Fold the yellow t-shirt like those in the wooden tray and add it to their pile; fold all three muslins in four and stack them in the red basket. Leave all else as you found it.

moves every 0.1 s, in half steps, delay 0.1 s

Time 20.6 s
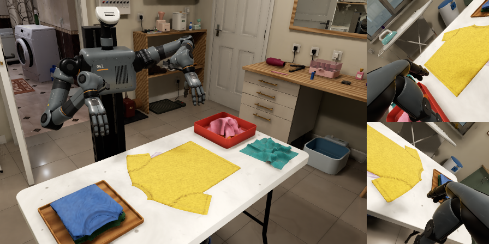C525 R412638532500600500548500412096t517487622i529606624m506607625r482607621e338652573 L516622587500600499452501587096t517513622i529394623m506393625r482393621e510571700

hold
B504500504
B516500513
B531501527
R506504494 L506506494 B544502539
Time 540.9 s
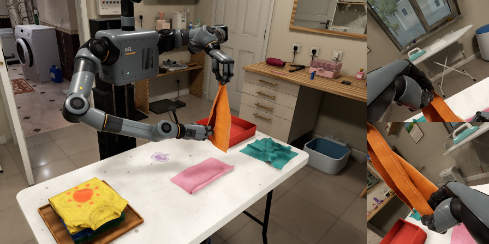C525 R532633527550528582586499448000t517541622i524557624m506555623r487540564e401601496 L543577524506596473433524570000t518456621i524443625m506446623r486457556e552547642

Rr500500497
Ri499492497m500494497
Rm500493497r500500497
Rr500501497
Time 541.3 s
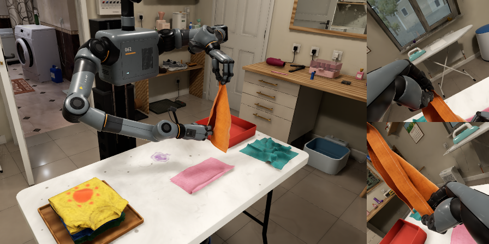C525 R532633527550528582586499448000t517541622i524557624m506555623r487540561e401601496 L543577524506596473433524570000t518456621i524443625m506446623r486457556e552547642

hold
Rt502515494r500501498
Rr500501498 Li499509497
hold
Rr500501499
hold
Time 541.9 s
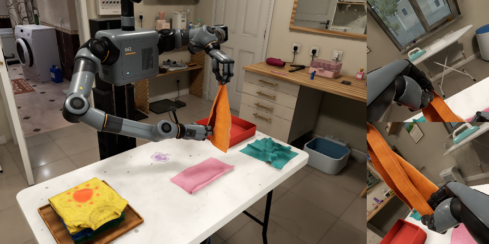C525 R532633527550528582586499448000t517541622i524557624m506554623r486543556e401601496 L543577524506596473433524570000t518456621i524443625m506447623r486457556e552547642

Lm500505498
hold
Lt501489496
hold
Li499510497
Li499510496
hold
Lm500506497
hold
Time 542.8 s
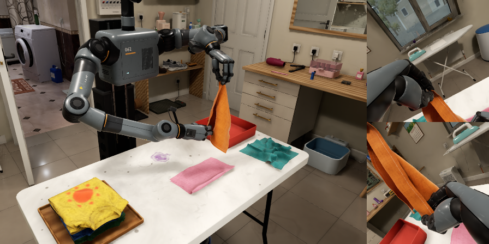C525 R532633527550528582586499448000t517541622i524557624m506554623r486543556e401601496 L543577524506596473433524570000t518456621i524443625m506446623r486457556e552547642

hold
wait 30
R490498492496500504500 L500502502500500502500
R482496484492500506500 L502504504500500506500
R478494478490500506500 L502506504500502506500
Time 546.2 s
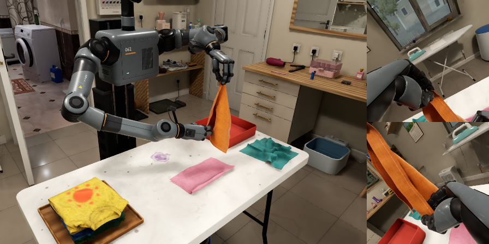C525 R530633525549530582586500448000t517541622i524557624m506554623r486543556e400600495 L543578524505596473433523570000t518456621i524443625m506447623r486457556e552547642

R478492480488498506500 L502508504498502506500
R480492480488498508500 L500510504498502506500
R480490480488500508500 L500510504500504506500
R480490480490500508500 L502510504500504506500
